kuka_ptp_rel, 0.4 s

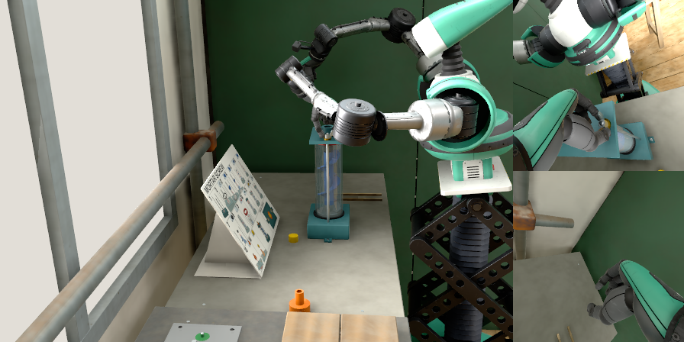R joints 148 38 -122 103 91 -92 100, 519 -201 401, 1 0 -100, 68 -73 0, 16, tips 15 25 125, 15 69 125, 6 44 74, -10 40 66, -21 39 59. L joints 100 37 -76 91 132 -109 -87, 403 103 338, -1 0 -100, 90 44 -1, 8, tips 20 -31 124, 15 -65 125, 7 -44 72, -10 -41 64, -21 -40 58. Torso joints 241. Base. Camera 166 1783 795, 25 -91 -32, -97 -25 -5

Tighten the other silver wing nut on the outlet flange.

R: PTP_REL {A1 0.00, A2 0.02, A3 0.00, A4 0.06, A5 -0.01, A6 -0.01, A7 0.04}
R: GRIP(15.9)
L: PTP_REL {A1 0.28, A2 4.09, A3 1.55, A4 3.13, A5 0.37, A6 6.10, A7 10.43}
L: GRIP(18.3)
L: SET_thumb({thumb_x -2.8, thumb_y 3.1, thumb_z 0.0})
L: SET_index({index_x 0.0, index_y -1.0, index_z -0.3})
L: SET_middle({middle_x -0.3, middle_y 0.0, middle_z 1.0})
L: SET_ring({ring_x 0.0, ring_y 1.2, ring_z 1.2})
